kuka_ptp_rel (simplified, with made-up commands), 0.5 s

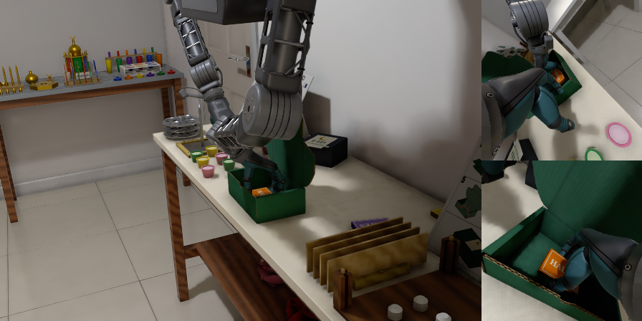R joints -18 14 -80 89 -55 -76 98, 71 33 831, 1 -3 -100, 100 -4 1, 53, tips 16 9 124, 21 77 125, 4 77 125, -13 77 122. L joints 0 78 -94 130 -34 -23 21, 42 216 927, 22 9 -97, 4 99 10, 66, tips 15 -7 125, 21 -87 125, 4 -87 126, -13 -88 122. Torso joints 593. Base. Camera -488 -1181 1427, 35 87 -35, 92 -40 -5

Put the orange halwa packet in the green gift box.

R: PTP_REL {A1 0.36, A2 -0.65, A3 0.07, A4 -2.22, A5 -0.06, A6 1.01, A7 1.19}
R: GRIP(57.3)
R: SET_thumb({thumb_x 0.0, thumb_y -15.2, thumb_z 0.8})
R: SET_index({index_x 0.1, index_y 10.1, index_z 1.2})
R: SET_middle({middle_x 0.0, middle_y 6.4, middle_z 1.0})
R: SET_ring({ring_x -0.3, ring_y 7.0, ring_z 0.8})
